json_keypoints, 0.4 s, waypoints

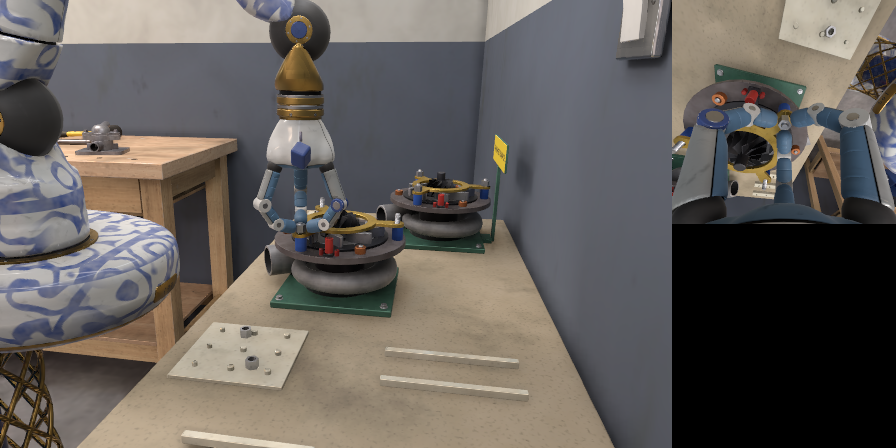R 415 70 114, -1 0 -100, -96 27 1, 18, tips 0 -17 133, 15 8 133, -15 9 133. Base. Camera 580 -574 317, -17 94 -28, 98 18 1
{"arm": {"points": [416.1, 70.2, 233.7, 433.3, 65.1, 113.5, 396.7, 75.3, 113.9], "thumb": [0.0, -16.9, 132.5], "index": [14.8, 8.1, 132.8], "middle": [-14.8, 8.8, 132.6]}, "base": [0.0, 0.0, 0.000]}

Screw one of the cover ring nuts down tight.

{"arm": {"points": [415.3, 68.3, 233.2, 426.4, 63.3, 113.1, 401.9, 73.5, 113.4], "thumb": [0.0, -12.0, 132.5], "index": [9.8, 6.1, 132.8], "middle": [-8.8, 5.2, 132.7]}, "base": [0.1, -0.1, 0.000]}
